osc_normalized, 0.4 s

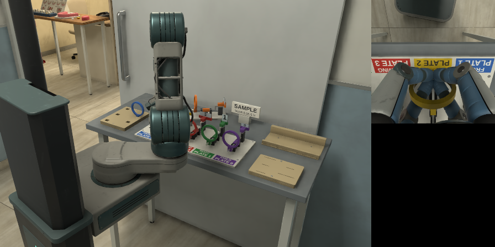R 376 98 61, 0 0 -100, 58 82 0, 3, tips 0 -12 156, 12 0 155, 0 11 156, -11 0 156. Base. Camera -461 -725 682, 68 58 -45, 65 -76 1

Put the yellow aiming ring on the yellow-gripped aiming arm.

[0.023, 0.004, 0.002, 0.003, -0.013, 0.000, 1.00, 0.000, 0.000, 0.000, 0.000, 0.000, 0.000, 0.000, 0.000, 0.000, 0.000, 0.000, 0.000, 0.000, 0.000, 0.000]
